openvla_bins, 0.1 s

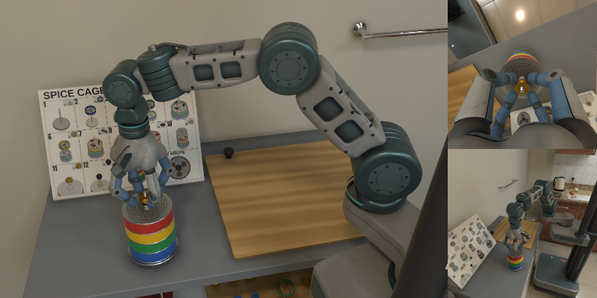R -170 98 879, 1 83 56, -58 -45 68, 37, tips 0 -28 157, 28 0 157, 0 28 157, -28 0 157. Base. Camera 744, -1 -83 -56

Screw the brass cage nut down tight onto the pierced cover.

128 128 128 128 93 105 60 128 128 128 128 128 128 128 128 128 128 128 128 128 128 128
